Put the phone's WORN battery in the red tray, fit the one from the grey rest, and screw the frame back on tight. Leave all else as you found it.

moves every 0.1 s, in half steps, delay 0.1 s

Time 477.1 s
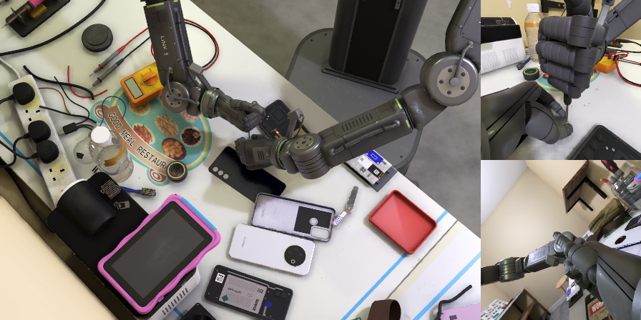C567 R510814413596490527525487404000t558578567i520536549m505535543r489534538l476531541e456780482 L497843406485577562597500524005t513473604i513448606m505463562r491467555l482467550e591786411

Lt500496500i501506500
Lt500496500i501506500
Lt499496500i500506499
Lt499496500i500505499
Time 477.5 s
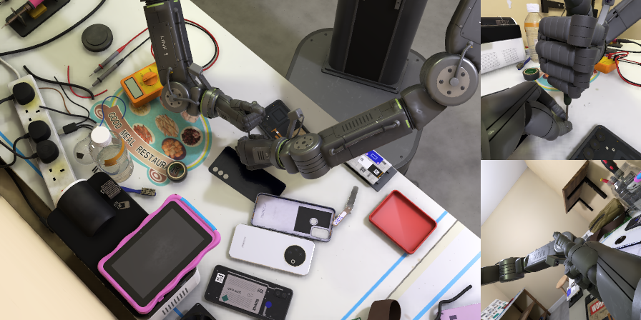C567 R510814413596490527525487404000t558578567i520536549m505535543r489534538l476531541e456780482 L497843406485577562597500524000t514469605i514456606m505463562r491467555l482467550e591786411

Lt499498499
Lt499495498i501506498m500500498r500499498l500500499
Lm500500497r500500497l500500498
Lt499494498i501506498
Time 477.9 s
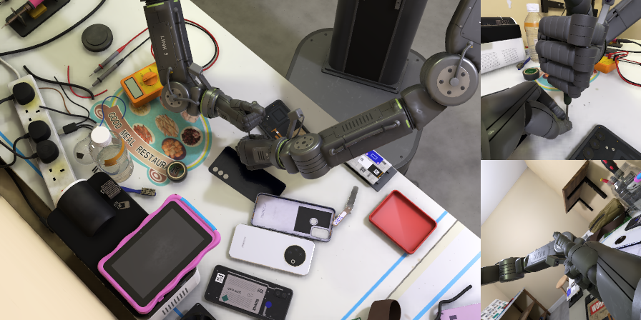C567 R510814413596490527525487404000t558578567i520536549m505535543r489534538l476531541e456780482 L497843406485577562597500524000t514468604i514458605m505463560r491466554l482467549e591786411

Lm500500497r500500498l501500498
Lt499495499i501505499r500499498l501499498
hold
Ll500499499
